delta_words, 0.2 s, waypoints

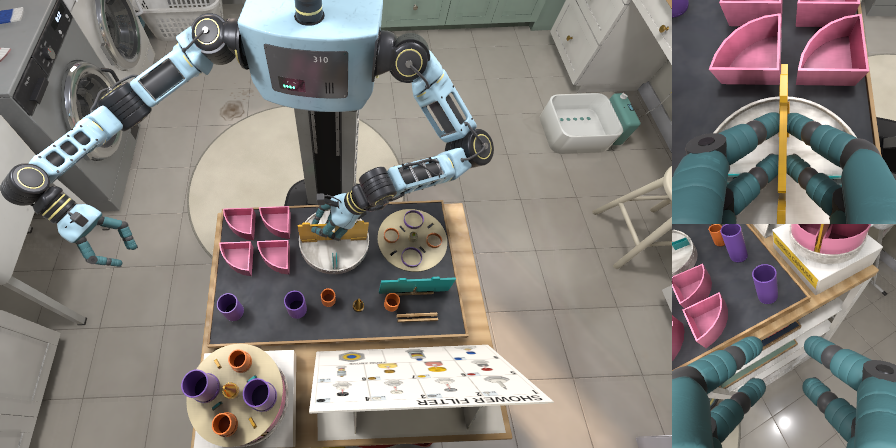R -484 819 370, 61 71 -35, -50 0 -87, 30, tips 19 -23 131, 19 23 131, -19 23 131, -19 -23 131. L -51 931 489, -60 80 -4, -5 1 100, 0, tips 19 7 130, 19 -8 131, -19 -8 131, -19 7 131. Base. Camera 1034, -1 88 47, 100 1 0

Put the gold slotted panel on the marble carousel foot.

R right 0 close 1t500501500i500500500m500500500r500500500 L down 1 tipaway 0t500499499i500502499m500502499r500498499 B500500500
